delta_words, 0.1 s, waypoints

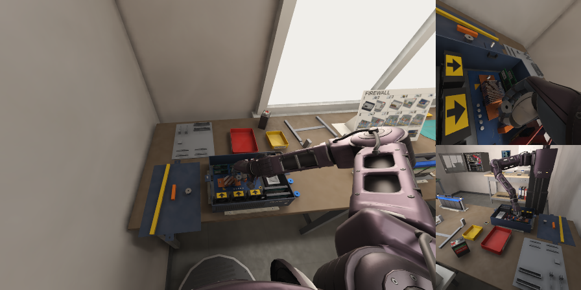R 93 601 345, 0 100 -1, -70 1 71, 19, tips 10 23 105, 20 53 105, 6 54 105, -8 34 54, -18 33 49. Base. Head -12 48. Camera 661, 0 74 67, 100 0 0

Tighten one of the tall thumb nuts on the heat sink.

R right 1 up 1 cw 28 close 14t504514496i499494498m500495498r500500498l501500498 B500500500 E501503
